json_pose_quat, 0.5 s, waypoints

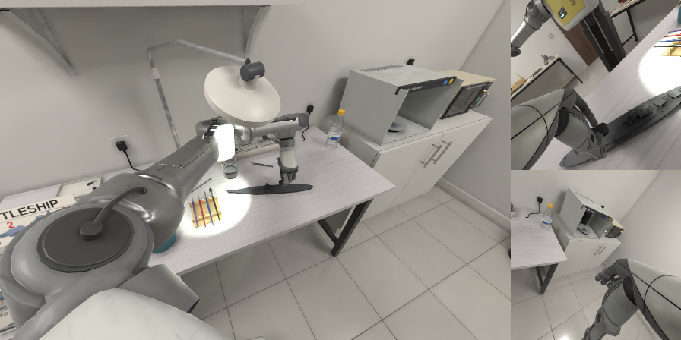R 603 -303 356, 0 0 -100, 100 0 0, 104, tips 9 -10 133, 25 112 135, 7 113 135, -11 113 131. L 673 278 51, 0 0 -100, 74 68 0, 4, tips 17 -37 122, 18 -65 123, 7 -48 74, -11 -45 66. Base. Head 34 41. Camera 126 47 628, 62 43 -66, 57 -82 0
{"right": {"position": [0.603, -0.303, 0.356], "rotation": [0.001, -0.707, -0.707, 0.001], "gripper": 0.104, "thumb": [0.009, -0.010, 0.133], "index": [0.025, 0.112, 0.135], "middle": [0.007, 0.113, 0.135], "ring": [-0.011, 0.113, 0.131]}, "left": {"position": [0.673, 0.278, 0.051], "rotation": [0.000, -0.402, -0.916, 0.001], "gripper": 0.004, "thumb": [0.017, -0.037, 0.122], "index": [0.018, -0.065, 0.123], "middle": [0.007, -0.048, 0.074], "ring": [-0.011, -0.045, 0.066]}, "base": [0.000, 0.000, 0.000], "head": [0.602, 0.720]}

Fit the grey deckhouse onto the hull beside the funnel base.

{"right": {"position": [0.603, -0.302, 0.356]}, "left": {"position": [0.666, 0.284, 0.038], "gripper": 0.000, "thumb": [0.017, -0.040, 0.121], "index": [0.018, -0.063, 0.122]}}
